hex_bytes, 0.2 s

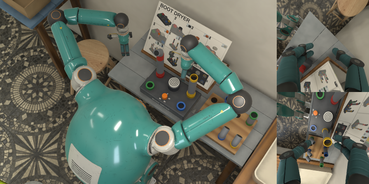R 141 1393 790, 2 100 2, 34 -2 94, 62, tips 0 -40 145, 12 39 147, -12 39 147. L -153 1549 1034, 1 100 -1, -2 1 100, 50, tips 0 34 145, 12 -33 146, -12 -33 147. Base. Camera 1701, -5 89 44, 100 6 0

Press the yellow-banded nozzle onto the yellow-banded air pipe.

61E6E38C180180A4F981B8008008008008008008008008008008008008008008009A5800800800800800800800800800800800800
